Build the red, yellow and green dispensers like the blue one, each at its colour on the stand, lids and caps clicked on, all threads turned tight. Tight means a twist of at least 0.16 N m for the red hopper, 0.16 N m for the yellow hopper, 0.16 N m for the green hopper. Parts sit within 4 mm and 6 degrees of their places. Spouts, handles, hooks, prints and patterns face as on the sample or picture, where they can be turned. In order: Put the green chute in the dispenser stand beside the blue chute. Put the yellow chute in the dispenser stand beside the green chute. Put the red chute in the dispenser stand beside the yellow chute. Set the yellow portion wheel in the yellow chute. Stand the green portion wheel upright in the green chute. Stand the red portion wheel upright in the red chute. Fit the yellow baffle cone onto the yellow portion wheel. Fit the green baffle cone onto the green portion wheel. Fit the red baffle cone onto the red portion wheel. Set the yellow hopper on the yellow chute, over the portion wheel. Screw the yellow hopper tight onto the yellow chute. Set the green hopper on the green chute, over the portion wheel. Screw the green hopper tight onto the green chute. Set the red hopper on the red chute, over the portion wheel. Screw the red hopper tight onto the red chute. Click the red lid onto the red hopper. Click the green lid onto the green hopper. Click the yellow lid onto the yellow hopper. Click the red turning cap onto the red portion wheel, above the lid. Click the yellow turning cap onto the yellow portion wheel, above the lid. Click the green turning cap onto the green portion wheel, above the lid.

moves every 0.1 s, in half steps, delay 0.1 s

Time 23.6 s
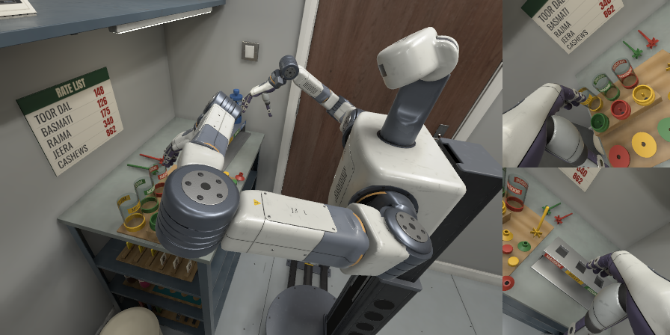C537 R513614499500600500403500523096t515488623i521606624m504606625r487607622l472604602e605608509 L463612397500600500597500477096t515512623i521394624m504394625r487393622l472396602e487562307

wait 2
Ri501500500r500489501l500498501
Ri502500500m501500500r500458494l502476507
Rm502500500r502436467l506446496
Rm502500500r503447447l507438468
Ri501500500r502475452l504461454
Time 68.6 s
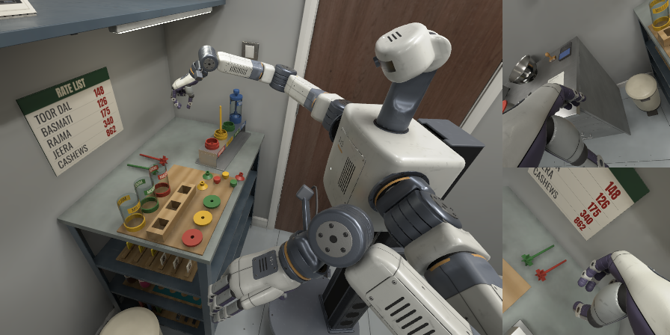C537 R430610489497600508400498495022t515528625i524565625m507566626r490540566l479539560e528582515 L515611302500600500599500513096t515512623i521394624m504394625r487393622l472396602e602584251

B484463583
B481463583
B480465583
B479467580
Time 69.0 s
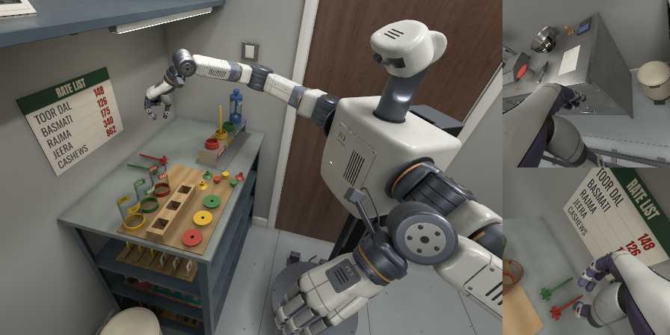C537 R416610461495600507404498471022t515528625i524565625m507566626r490540566l479539560e505582510 L543611300500600500593500537096t515512623i521394624m504394625r487393622l472396602e642584272

B478471577
B477474573
B479477567
B480480561
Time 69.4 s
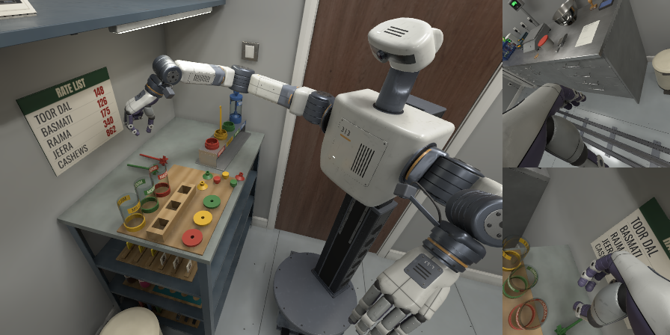C537 R413610431494600506413497450022t515528625i524565625m507566626r490540566l479539560e489582500 L573611303500600500582500557096t515512623i521394624m504394625r487393622l472396602e675584297

B481484554
B483487548
B486490539
B489493530
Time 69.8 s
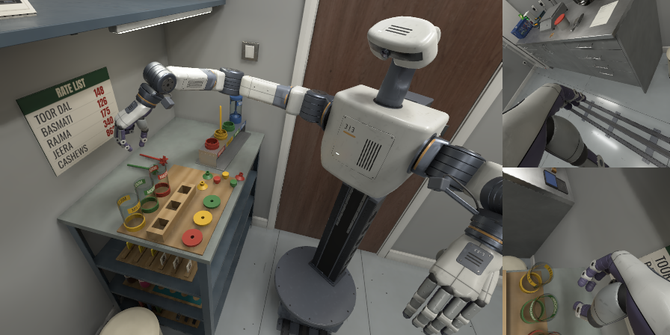C537 R417610410493600505422497437022t515528625i524565625m507566626r490540566l479539560e482582490 L595611309500600500572500569096t515512623i521394624m504394625r487393622l472396602e695584317

B493496520
B497498511
hold
hold
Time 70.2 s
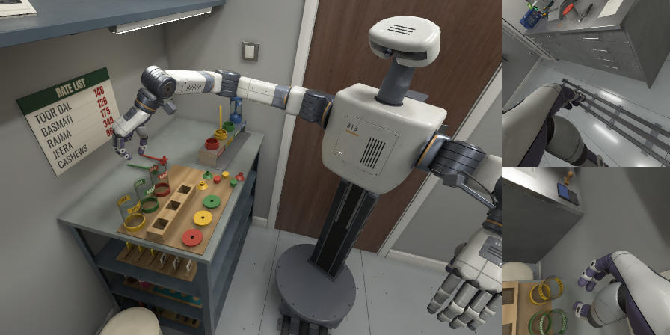C537 R419610403492600504426497433022t515528625i524565625m507566626r490540566l479539560e480582487 L603611311500600500568500573096t515512623i521394624m504394625r487393622l472396602e700584322

hold
hold
hold
R495510513t500491500i500509501m500508500
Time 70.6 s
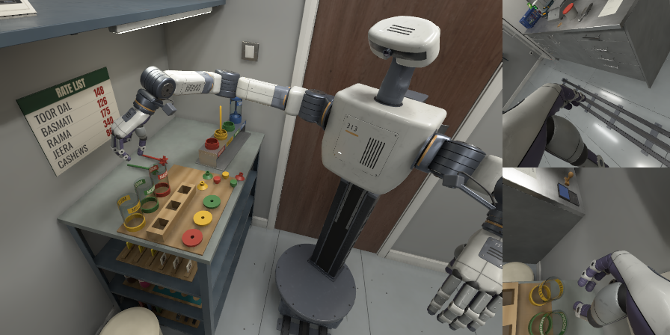C537 R419610403493600504425497433022t515528625i524565625m507566626r490540566l479539560e480582487 L602611311500600500568500573096t515512623i521394624m504394625r487393622l472396602e700584322

R489524530497502499500
R480540552494502499500i500508500
R474552569493504500500
R471560581493504500500
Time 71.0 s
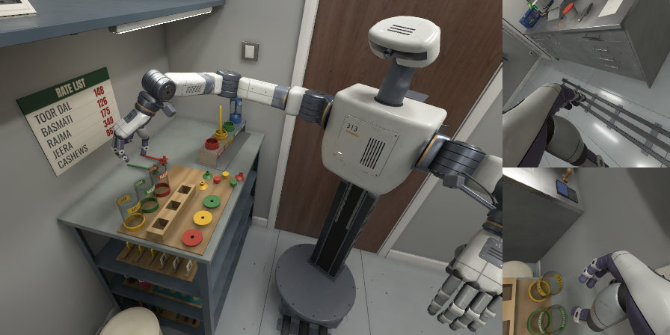C537 R416616410493600502425496434039t515520625i524574626m507574626r490540566l479539560e483585495 L602611311500600500568500573096t515512623i521394624m504394625r487393622l472396602e700584322

R468564585491504501500
R467564583490504500500
R467564583492504498500
R468564585493504500500
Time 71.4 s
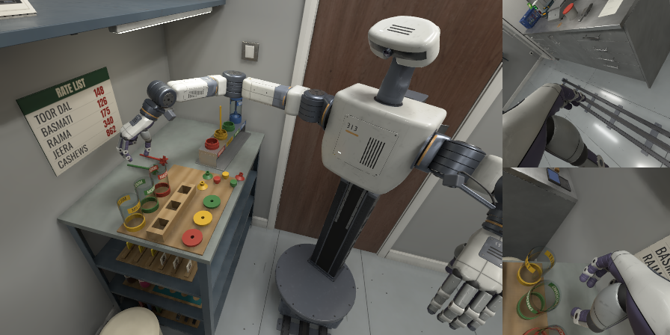C537 R409629427493600496423492437040t515519625i524575625m507574626r490540566l479539560e488588506 L602611311500600500568500573096t515512623i521394624m504394625r487393622l472396602e700584322

R468566585493504500500
R468566585491504501500
R468564585490504500500
R468564585492504498500
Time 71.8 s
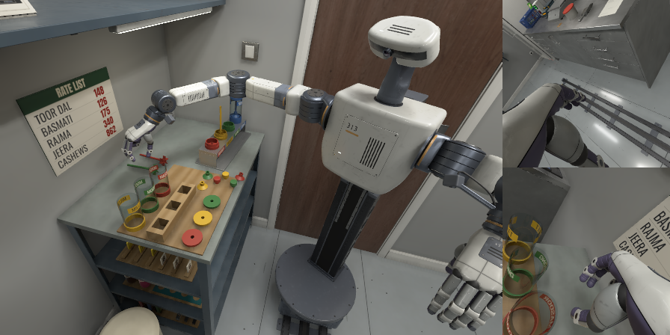C537 R403643445493599490421488440040t515519625i524575625m507574626r490540566l479539560e492589512 L602611311500600500568500573096t515512623i521394624m504394625r487393622l472396602e700584322

R469564582493504500500
R468566585493506500500
R469564582493506500500
R470562579493504500500
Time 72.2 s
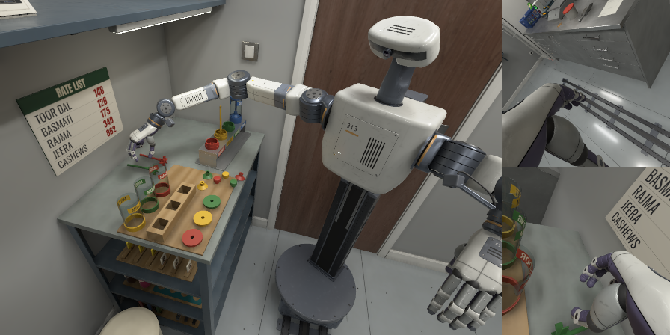C537 R396657462493599485419486443040t515519625i524575625m507574626r490540566l479539560e492592511 L602611311500600500568500573096t515512623i521394624m504394625r487393622l472396602e700584322

R473556567493502500500
R481550542496502501500
R492540513
R497524499
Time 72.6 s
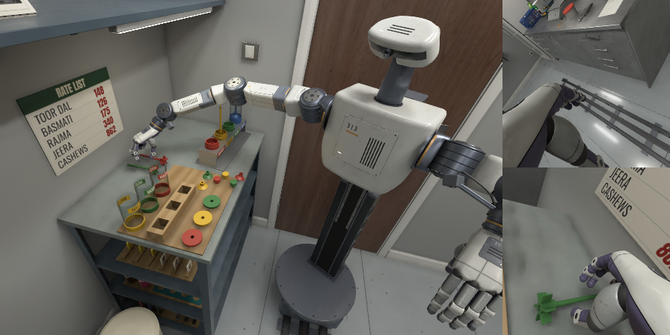C537 R391668474493598481418483446040t515519625i524575625m507574626r490540566l479539560e489598506 L602611311500600500568500573096t515512623i521394624m504394625r487393622l472396602e700584322

hold
R502500499498500501500
R500498500
R500500500500500500500
